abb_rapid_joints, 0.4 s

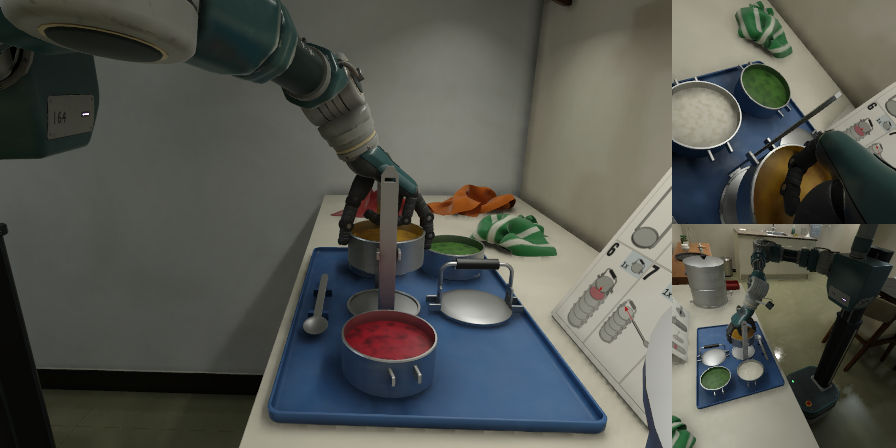R joints 92 41 -104 108 61 -62 64, 546 -66 118, -14 -2 -99, 97 20 -14, 63, tips 10 -6 123, 19 31 85, 3 115 123, -15 113 119, -18 33 81. Torso joints 690. Camera 432 -657 325, 9 95 -30, 100 -9 -1
MoveAbsJ [92.4,41.1,-104.2,107.7,61.4,-62.3,64.4], vmax, fine, tool0;
g_MoveTo 63.4;
Set_thumb [9.7,-5.5,123.2];
Set_index [19.5,30.6,85.4];
Set_middle [2.7,115.2,123.5];
Set_ring [-14.7,112.6,118.8];
Set_little [-17.8,33.4,80.6];
Set_torso [690.2];

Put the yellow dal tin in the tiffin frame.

MoveAbsJ [86.2,39.6,-106.7,104.6,53.9,-57.6,67.4], vmax, fine, tool0;
g_MoveTo 48.9;
Set_thumb [6.8,21.1,124.0];
Set_index [19.4,30.6,85.9];
Set_middle [4.0,97.6,126.6];
Set_ring [-13.2,98.2,122.5];
Set_little [-17.1,33.4,81.4];
Set_torso [688.4];
